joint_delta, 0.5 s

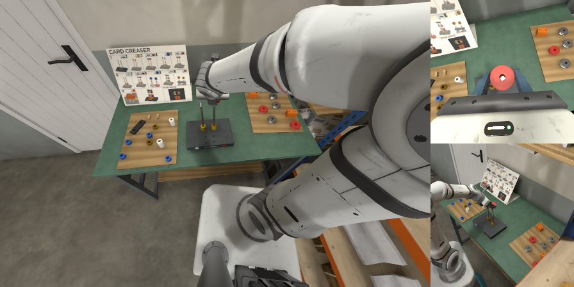R joints -37 -5 130 -48 28 -109, 465 205 245, 64 4 -77, 6 -100 0, 54. Torso joints 449. Base. Camera -8 156 646, 53 5 -85, 9 -100 0

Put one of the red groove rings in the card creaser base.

R500516515455480551490 B500500500
